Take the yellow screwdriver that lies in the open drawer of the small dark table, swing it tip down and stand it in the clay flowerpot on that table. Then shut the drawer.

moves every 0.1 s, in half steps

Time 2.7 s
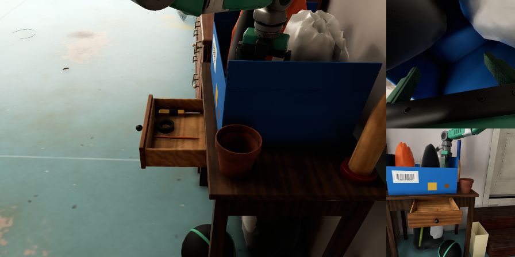C538 R548606453500600503592501461110e480528402

R500500500500500500460
R499494501
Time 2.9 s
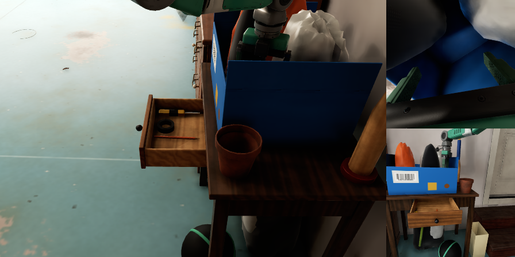C538 R548606453500600503592501461098e480528402

R496482501
R487464502500502500500
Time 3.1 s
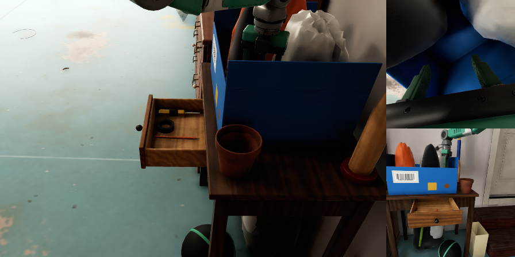C538 R548603453500600503592501461070e480528401

R479444502500504500500
R469430501500512500500
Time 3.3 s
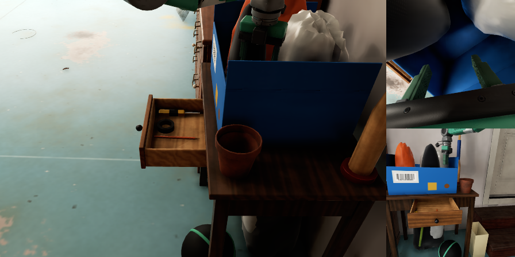C538 R545596454500600503591501459070e477528400

R458422498500520500500
R439428497500524500500
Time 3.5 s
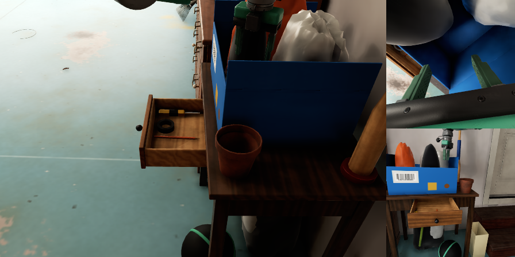C538 R540588453501600503587501451070e473527398

R421440499501526499500
R404460496504524496500e401466479
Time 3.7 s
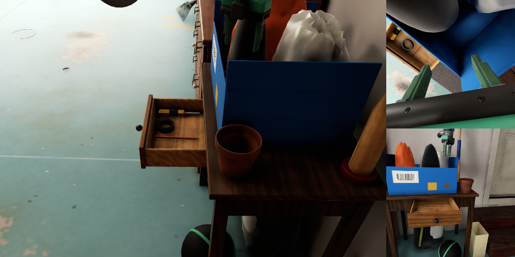C538 R531582453503600504582500443070e467525394

R388480492507518493500e360442495
R382500484508516491500e335416510
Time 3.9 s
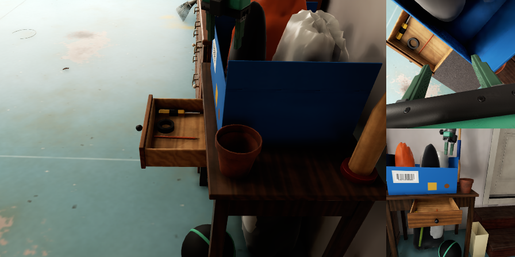C538 R518580452506600507578500438070e452519394

R392516471511514488500e333392523
R406532451511514488500e357384521
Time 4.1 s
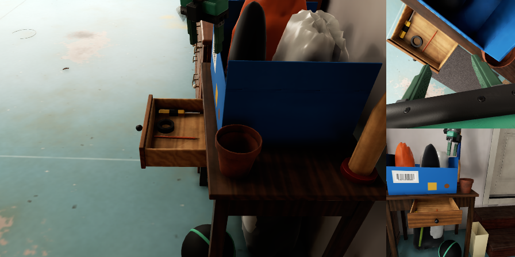C538 R507583449510599511575500434070e434508396

R422544431511514488500e402398489
R440556409511514488500e436418477
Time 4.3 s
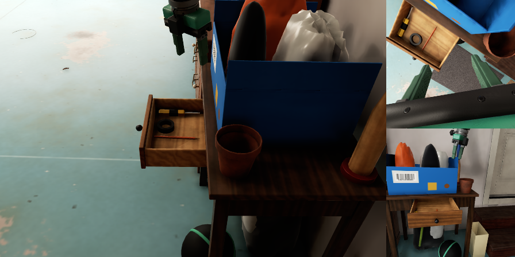C538 R500588440515598514571499430070e423497396

R456562399510512490500e460440472
R467562399508512491500e478462476
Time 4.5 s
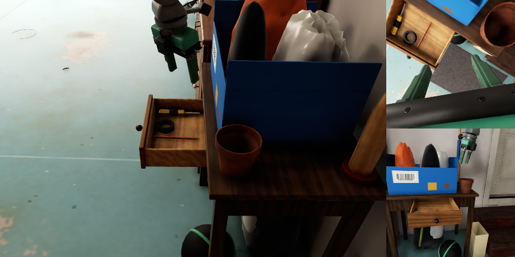C538 R495595430519597517568500427070e419490393

R476558401508510491500e494478461
R485546421506506494500e502492460
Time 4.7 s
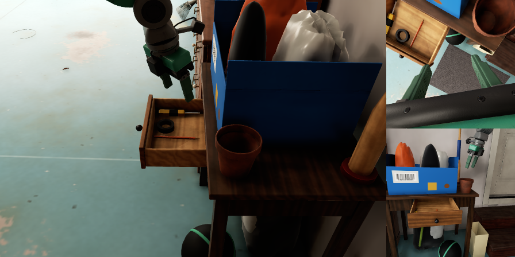C538 R493601420522596519566500425070e418488389

R492532442503504497500e504498482
R498516473e500498500
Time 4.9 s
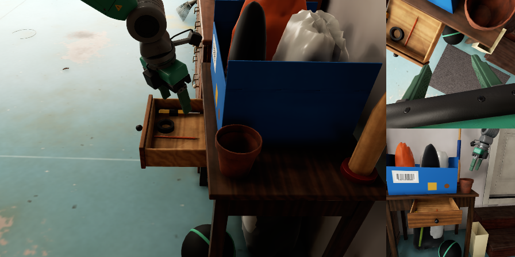C538 R492603415523595520565500424070e418488386

R498506490500502497500e499498504
hold
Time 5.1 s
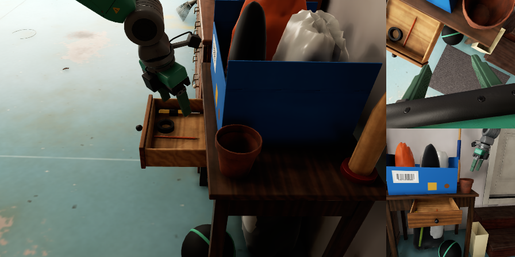C538 R492604414524595520564500423070e418488387

hold
hold
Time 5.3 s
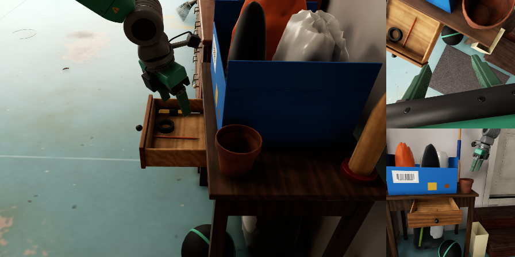C538 R492604414524595520564500423070e418488387

B503500500
B510500500
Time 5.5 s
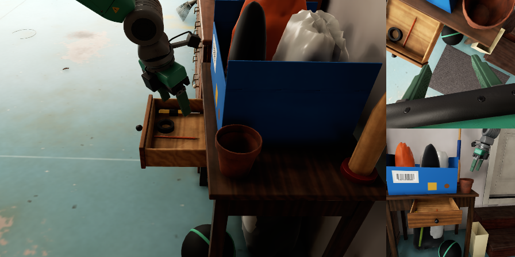C538 R492604415524595520564500423070e418488387

B521500500
B532500500
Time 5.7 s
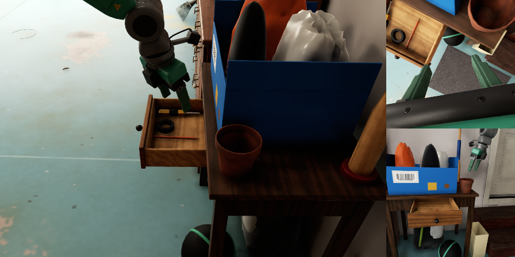C538 R492604420524595520564500423070e418488391

B541500500
B549500500
